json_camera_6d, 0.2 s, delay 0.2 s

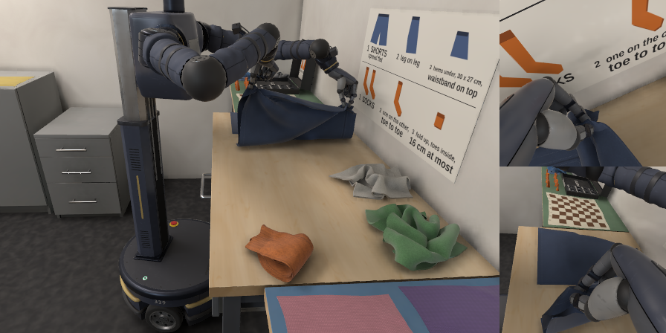R 11 -277 1119, -35 72 61, 41 -46 78, 0, tips 16 36 124, 17 50 125, 7 45 63, -10 43 56, -22 42 51. L 358 -231 1223, -1 99 15, -100 1 -10, 0, tips 16 -41 124, 17 -56 125, 6 -45 62, -10 -43 56, -22 -42 51. Base. Camera 624, 4 -89 -45
{"right": {"position": [0.011, -0.277, 1.119], "rotation": [-0.842, -0.522, 0.135, 0.412, -0.463, 0.785], "gripper": 0.000, "thumb": [0.016, 0.036, 0.124], "index": [0.017, 0.050, 0.125], "middle": [0.007, 0.045, 0.063], "ring": [-0.010, 0.043, 0.056], "little": [-0.022, 0.042, 0.051]}, "left": {"position": [0.358, -0.231, 1.223], "rotation": [0.098, 0.145, -0.984, -0.995, 0.006, -0.099], "gripper": 0.000, "thumb": [0.016, -0.041, 0.124], "index": [0.017, -0.056, 0.125], "middle": [0.006, -0.045, 0.062], "ring": [-0.010, -0.043, 0.056], "little": [-0.022, -0.042, 0.051]}, "base": [0.000, 0.000, 0.000]}

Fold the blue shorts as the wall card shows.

{"right": {"position": [0.005, -0.317, 1.174], "rotation": [-0.869, -0.491, 0.058, 0.358, -0.544, 0.759], "gripper": 0.000, "thumb": [0.019, 0.065, 0.111], "index": [0.023, 0.021, 0.109], "middle": [0.007, 0.045, 0.063], "ring": [-0.010, 0.042, 0.056], "little": [-0.021, 0.041, 0.051]}, "left": {"position": [0.354, -0.256, 1.256], "rotation": [0.098, 0.136, -0.986, -0.995, 0.003, -0.099], "gripper": 0.000, "thumb": [0.018, -0.070, 0.110], "index": [0.021, -0.031, 0.112], "middle": [0.006, -0.045, 0.063], "ring": [-0.010, -0.042, 0.056], "little": [-0.021, -0.042, 0.051]}, "base": [0.000, 0.000, 0.000]}
